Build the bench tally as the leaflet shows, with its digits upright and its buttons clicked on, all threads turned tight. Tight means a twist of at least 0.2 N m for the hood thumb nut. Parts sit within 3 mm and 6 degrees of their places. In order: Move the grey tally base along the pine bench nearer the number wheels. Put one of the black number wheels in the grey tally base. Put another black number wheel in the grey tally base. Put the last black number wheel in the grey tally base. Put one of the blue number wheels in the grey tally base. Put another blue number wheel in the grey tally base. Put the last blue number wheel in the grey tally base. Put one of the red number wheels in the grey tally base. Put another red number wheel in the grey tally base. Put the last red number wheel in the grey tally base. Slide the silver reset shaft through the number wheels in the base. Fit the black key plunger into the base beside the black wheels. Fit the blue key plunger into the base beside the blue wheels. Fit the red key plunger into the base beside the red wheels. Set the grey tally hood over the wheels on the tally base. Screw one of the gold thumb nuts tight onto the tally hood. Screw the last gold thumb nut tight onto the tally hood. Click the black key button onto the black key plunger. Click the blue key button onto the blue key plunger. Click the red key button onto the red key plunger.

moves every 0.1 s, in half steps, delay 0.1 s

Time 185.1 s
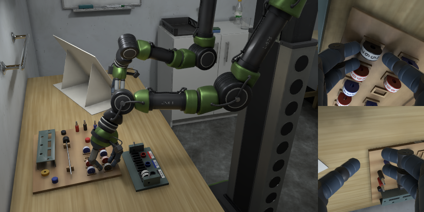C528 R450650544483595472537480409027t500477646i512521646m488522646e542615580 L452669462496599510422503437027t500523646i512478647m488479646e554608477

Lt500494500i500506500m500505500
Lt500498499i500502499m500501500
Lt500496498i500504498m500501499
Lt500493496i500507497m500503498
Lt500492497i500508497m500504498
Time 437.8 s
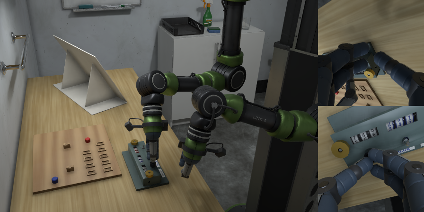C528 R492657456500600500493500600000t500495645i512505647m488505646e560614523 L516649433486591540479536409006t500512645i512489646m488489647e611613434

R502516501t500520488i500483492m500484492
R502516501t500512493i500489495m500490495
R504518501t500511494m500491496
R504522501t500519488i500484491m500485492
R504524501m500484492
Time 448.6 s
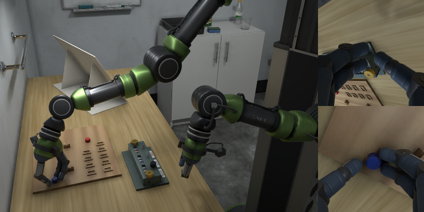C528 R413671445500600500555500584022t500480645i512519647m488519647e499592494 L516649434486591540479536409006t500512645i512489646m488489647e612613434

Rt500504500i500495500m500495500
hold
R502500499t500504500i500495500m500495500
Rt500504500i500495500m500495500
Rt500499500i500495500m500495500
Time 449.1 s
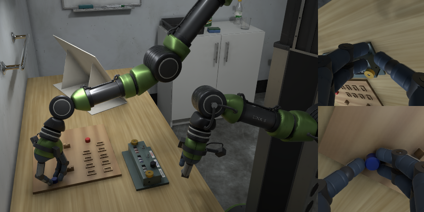C528 R413671445500600500555500584013t500484645i512514647m488514647e499592494 L516649434486591540479536409006t500512645i512489646m488489647e612613434

Rt500502499i500498499m500498499
Rt500508496i500495497m500495497
Rt500514494i500492496m500492496
hold
Rt500511496i500491497
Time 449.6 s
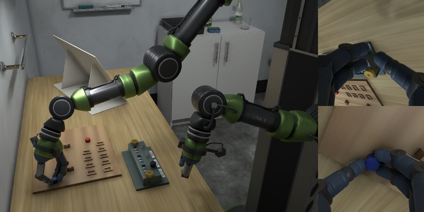C528 R413671445500600500555500584010t500486644i512513646m488513646e499591494 L516649434486591540479536409006t500512645i512489646m488489647e612613434

Rm500491497
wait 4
R506496502
R515480504500498500500
R531458509500494500500
R558434516502490501500
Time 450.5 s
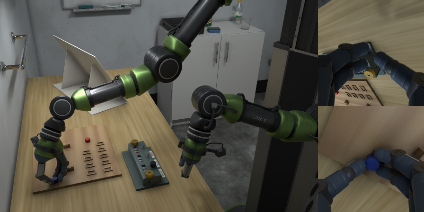C528 R414670445500600500554500584009t500486644i512513646m488512646e502594495 L516649433486591540479536409006t500512645i512489646m488489647e612613434

R587420524502486499500
R613424534502482499500
R630438538502480499500
R640458543502480499500
R645474545505480497500
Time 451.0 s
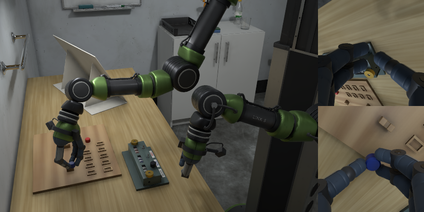C528 R433657450500600501545499589009t500486644i512513646m488512646e522607504 L516649434486591540479536409006t500512645i512489646m488489647e612613434

R648484543505480497500
R648490543503480497500
R648494543502480499500
R648496543502480499500
R648502543503480497500
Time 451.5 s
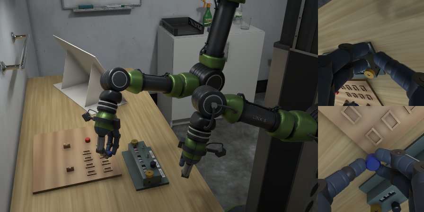C528 R462654459500600503532497595009t500486644i512513646m488512646e546613515 L516649433486591540479536409006t500512645i512489646m488489647e611613434

R642506542503480497500
R623510536503482497500
R596512529502486499500
R563510520
R536506512
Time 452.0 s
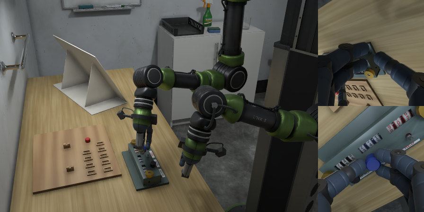C528 R487656466500600505520495598009t500486644i512513646m488512646e564613525 L516649434486591540479536409006t500512645i512489646m488489647e611613434

R517502505
hold
hold
hold
R495508503
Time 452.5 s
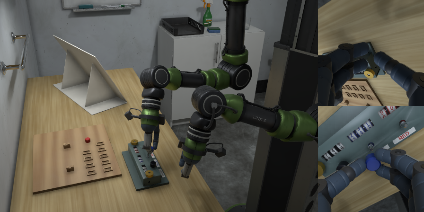C528 R490656467501600505520495598009t500486644i512513646m488512646e566613526 L516649433486591540479536409006t500512645i512489646m488489647e611613434

R489514503502498501500
R487516503t500509497i500490496
R489512501
R496510501
R499508502
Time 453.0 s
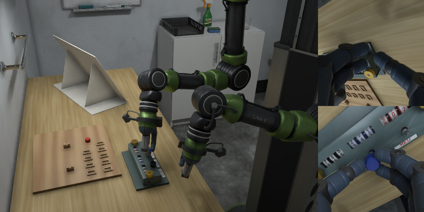C528 R487659468500600506519494598010t500486644i512513646m488512646e564613525 L516649433486591540479536409006t500512645i512489646m488489647e611613434

R501510502
R502510501
R502508501
hold
hold
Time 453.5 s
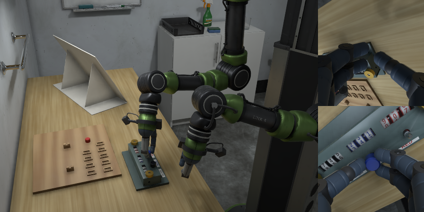C528 R487661468500600506519494598010t500486645i512513646m488512646e565613525 L516649433486591540479536409006t500512645i512489646m488489647e611613434

hold
R502502501t500513495i500489496m500490496
R502504501
R502504501t500504499i500496499m500497499
Rt500499500i500501500m500501500
Rt500497500i500502500m500502500
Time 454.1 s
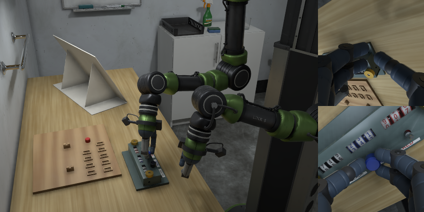C528 R487662468500600506519494598010t500485645i512513646m488513646e565613525 L516649433486591540479536409006t500512645i512489646m488489647e611613434

Rt500497500i500503500m500503500
hold
hold
Ri500502500m500503500
Rt500499500
